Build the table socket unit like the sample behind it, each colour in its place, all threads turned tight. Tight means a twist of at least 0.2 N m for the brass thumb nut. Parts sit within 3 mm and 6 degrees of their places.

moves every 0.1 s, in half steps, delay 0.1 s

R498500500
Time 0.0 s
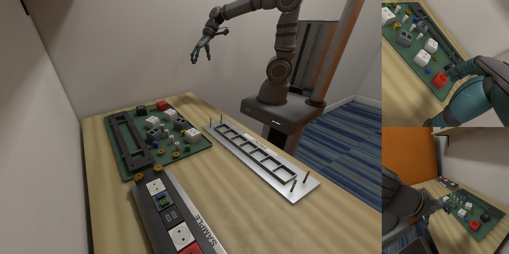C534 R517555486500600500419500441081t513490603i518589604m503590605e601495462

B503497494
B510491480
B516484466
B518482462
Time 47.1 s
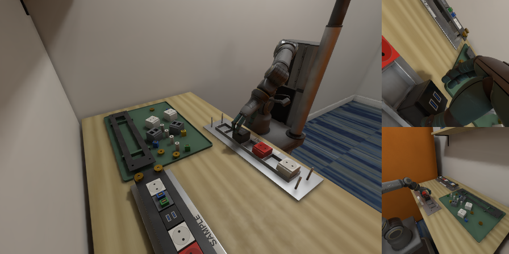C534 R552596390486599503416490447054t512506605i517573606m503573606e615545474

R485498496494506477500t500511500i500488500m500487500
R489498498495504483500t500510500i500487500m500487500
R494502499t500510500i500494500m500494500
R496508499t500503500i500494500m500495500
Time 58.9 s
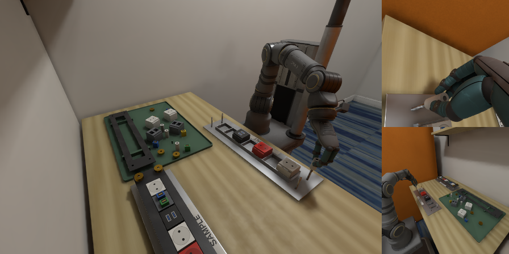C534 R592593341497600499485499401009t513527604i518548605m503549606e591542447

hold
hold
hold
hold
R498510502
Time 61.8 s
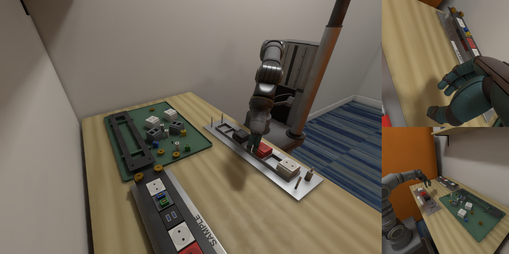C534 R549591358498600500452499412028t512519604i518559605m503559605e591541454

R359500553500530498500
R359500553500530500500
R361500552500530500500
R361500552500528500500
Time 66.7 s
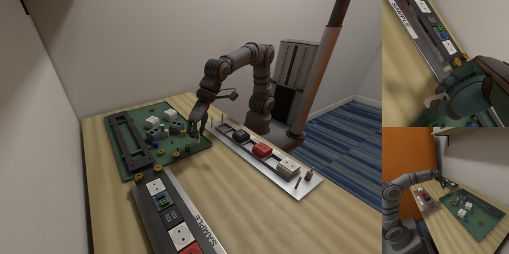C534 R511588369500600500434500425008t514528604i518549605m503549605e578544448

R625498436500470498500
R623500438500470500500m501495498
R623500438500470500500
R623500438500470500500
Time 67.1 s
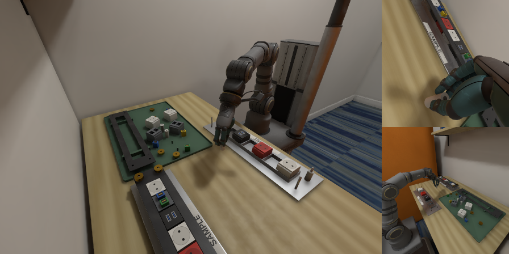C534 R531588359500600500447500415008t513528605i518549605m503549606e583542449

R623500438500470498500t499507497
R623498438500470498500
R625498436500470498500
R623498436500472500500
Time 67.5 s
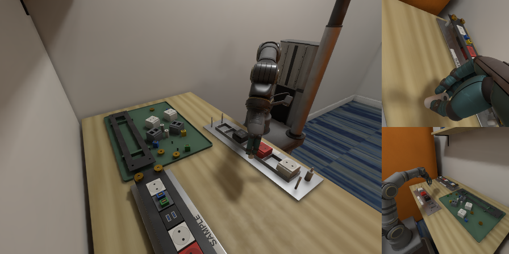C534 R551588348500600500461500408008t513528604i518548605m503549606e585542447

R623500438500472500500
R620500441498472498500
R607506447498474498500
R588512457498478498500
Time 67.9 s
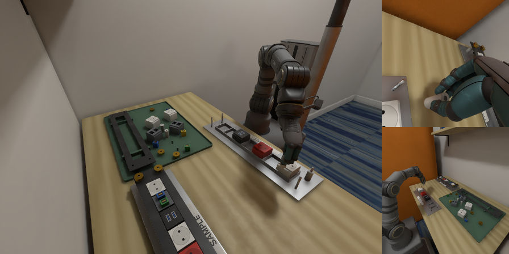C534 R570588338500600500476500403008t513528604i518548605m503549606e586544443

R556510472500484500500
hold
R509502494
R502500500
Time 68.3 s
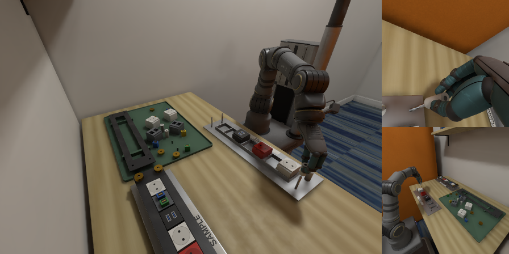C534 R579590334500600500484500401008t513528604i518548605m503549606e586545438

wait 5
R496498503
hold
hold
hold
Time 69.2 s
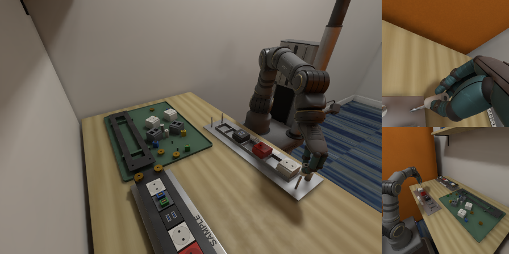C534 R579590334500600500484500401008t513528604i518548605m503549606e586545438

R500504500499500508500
R500510500499500516500
R502514502499500516500
R500512502
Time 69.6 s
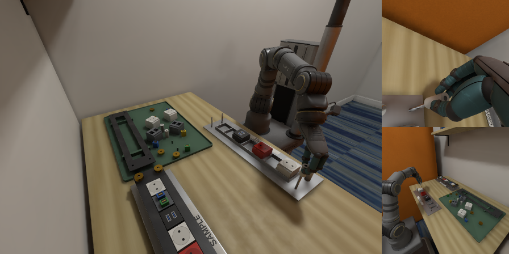C534 R579591334495600500485499401008t513528604i518548605m503549606e586545438

R500512502
R498510500i500498500
R498510502
R498510502
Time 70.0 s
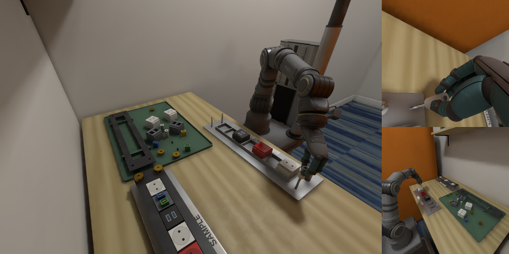C534 R579593334492600500484498401009t513528604i518549605m503550606e587545439

R498508502
hold
hold
hold
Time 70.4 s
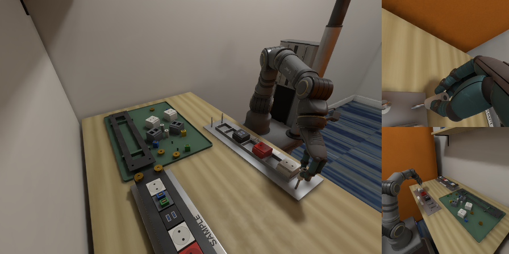C534 R579594334492600500484499401008t513528604i518549605m503550606e587545439

hold
R498510500
R498520500
R498536500
R498544502
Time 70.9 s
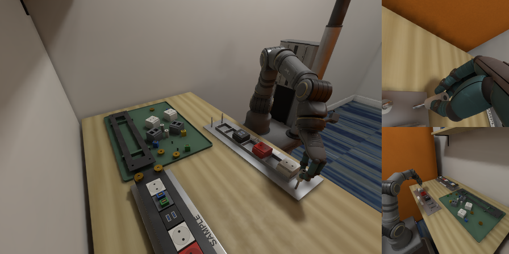C534 R579596334492600500484499401008t513528604i518549605m503550606e587545439

R498546502
R498540502t499505499m500495498
R498530502t500502500i500499500m500498500
R498520500t500499500i500501500m500501500
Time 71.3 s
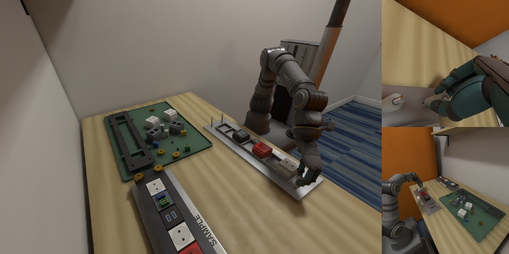C534 R579603334492600500484499401009t513528604i518548605m503550606e587545438

Ri500502500m500502500
Rt500498500i500503500
R498498502t500498500i500503500m500502500
R498492502t500494500i500507500m500507500
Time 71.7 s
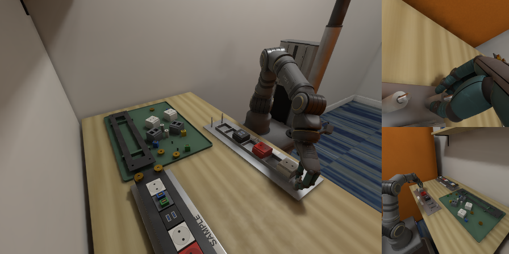C534 R579605334492600500484499401013t513526604i518551605m503552606e587545438

R498466502500502500500t500494500i500507500m500507499
R491438506500508500500t500499500i500502500m500502499
R468424524500520500500t500496500i500505500m500505499
R439426545500534498500t500491500i500510500m500509500
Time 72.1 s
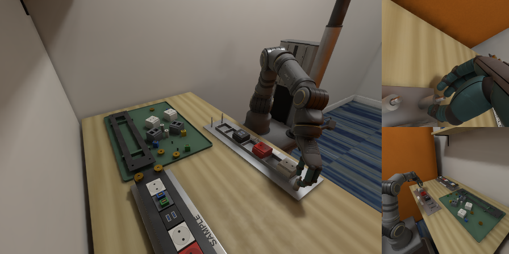C534 R579599334492600500482498402023t513522604i518556605m503557605e587545438

R412446564500546498500t500485500i500515500m500515500
R395468575500550498500t500483500i499517500m500516500
R388484582500552498500
R385494585500552498500
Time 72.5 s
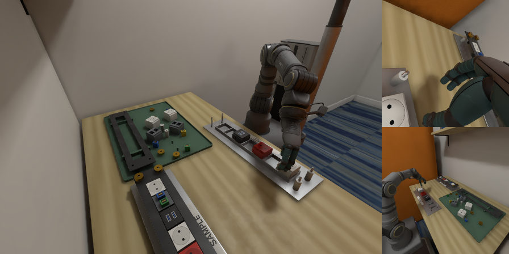C534 R566591344493600501460499408055t512506604i518574606m503573605e588543445

R385498585500552498500i500502500
R385500585500552498500
R383500585500554498500
R383498585500554498500
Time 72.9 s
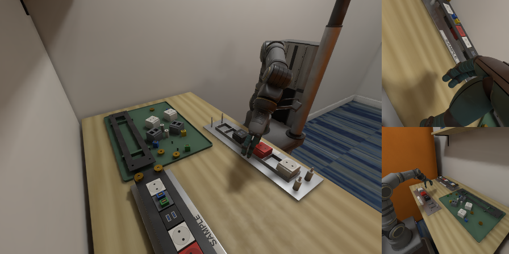C534 R546591359496600502433499426063t512502604i518577605m503577605e590541452

R383498585500552498500
R385498587500552500500
R385500587500552500500
R385500585500552500500
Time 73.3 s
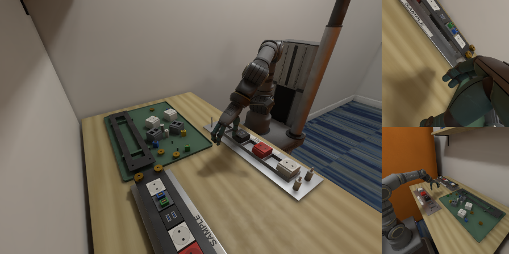C534 R530591370497600503416499445063t512502604i518577605m503577605e590541454

R385500585500552498500
R385500585498552498500
R385498585498552500500
R385500585498552500500
